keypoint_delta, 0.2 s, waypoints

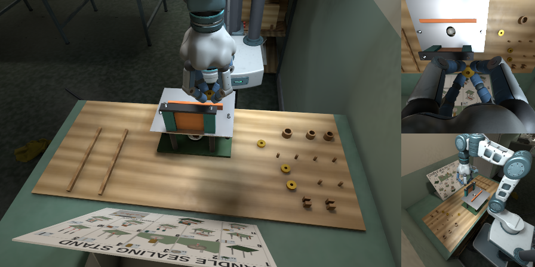R 0 370 413, 0 100 0, 60 0 -80, 20, tips 0 -19 157, 19 0 157, 0 19 157, -20 0 157. Base. Camera 1500, -4 78 62, 100 6 0

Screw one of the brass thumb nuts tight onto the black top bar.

R501519500508499489491499512t500513494i480500489m500481490r521500489 B500500500
